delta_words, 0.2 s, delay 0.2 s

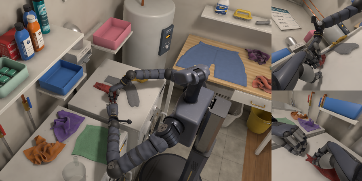R -82 1338 1221, -7 93 -36, -99 -12 -12, 0, tips 15 39 126, 22 54 127, 4 53 127, -13 47 122, -27 49 109. L -73 1343 1142, -8 75 66, 9 66 -74, 16, tips 15 -31 125, 21 -62 125, 4 -62 125, -13 -63 122, -27 -65 109. Base. Camera 2224, 4 71 70, 100 -6 0

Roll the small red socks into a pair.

R up 2 away 2 tipnear 2 close 1t502521493i498488496m500493496r500501500l500501500 L away 1 close 1t500499500i500500500m500500499r500500500l500500500 B500500500
